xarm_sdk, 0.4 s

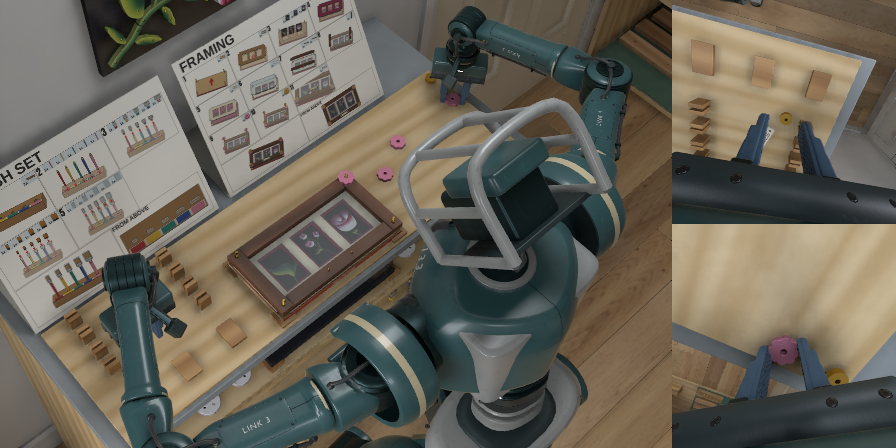R 488 -450 21, -1 1 -100, 77 64 0, 31. L 398 403 130, 0 0 -100, 0 100 0, 35. Base. Camera -326 693 1588, 39 -39 -83, -67 -74 3
right.set_servo_cartesian([487.9, -449.7, 21.1, -180.0, -0.6, 129.6])
right.set_gripper_position(243)
left.set_servo_cartesian([397.8, 402.7, 130.4, -179.8, 0.2, -179.9])
left.set_gripper_position(271)
base.move(0.0, 0.0, 0.0)

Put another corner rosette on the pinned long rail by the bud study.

right.set_servo_cartesian([485.3, -445.7, 65.9, -179.9, -0.5, 129.7])
right.set_gripper_position(147)
left.set_servo_cartesian([398.2, 402.7, 130.3, -179.8, 0.2, -179.9])
